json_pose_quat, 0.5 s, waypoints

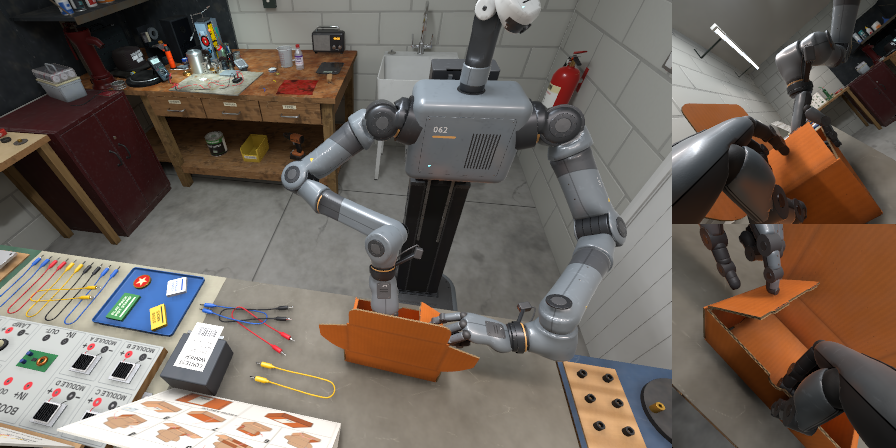R 455 -160 46, -23 0 -97, 97 11 -23, 0, tips 17 37 123, 24 52 124, 6 49 123, -12 45 119. L 528 -25 95, -1 -64 -77, 0 77 -64, 38, tips 17 -10 123, 27 -86 125, 6 -44 75, -13 -40 67. Base. Camera 920 -190 831, -70 -15 -70, -16 99 -4
{"right": {"position": [0.455, -0.160, 0.046], "rotation": [0.085, -0.664, -0.739, 0.076], "gripper": 0.000, "thumb": [0.017, 0.037, 0.123], "index": [0.024, 0.052, 0.124], "middle": [0.006, 0.049, 0.123], "ring": [-0.012, 0.045, 0.119]}, "left": {"position": [0.528, -0.025, 0.095], "rotation": [0.002, -0.002, -0.939, 0.343], "gripper": 0.038, "thumb": [0.017, -0.010, 0.123], "index": [0.027, -0.086, 0.125], "middle": [0.006, -0.044, 0.075], "ring": [-0.013, -0.040, 0.067]}, "base": [0.000, 0.000, 0.000]}

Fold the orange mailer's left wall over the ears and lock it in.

{"right": {"position": [0.451, -0.162, 0.034], "rotation": [0.092, -0.663, -0.738, 0.084], "thumb": [0.022, 0.071, 0.105], "index": [0.022, 0.032, 0.114], "middle": [0.006, 0.042, 0.120], "ring": [-0.012, 0.043, 0.118]}, "left": {"position": [0.528, -0.037, 0.082], "rotation": [0.003, -0.002, -0.974, 0.226], "gripper": 0.004, "thumb": [0.018, -0.036, 0.119], "index": [0.025, -0.061, 0.122], "middle": [0.006, -0.044, 0.072], "ring": [-0.013, -0.040, 0.064]}}
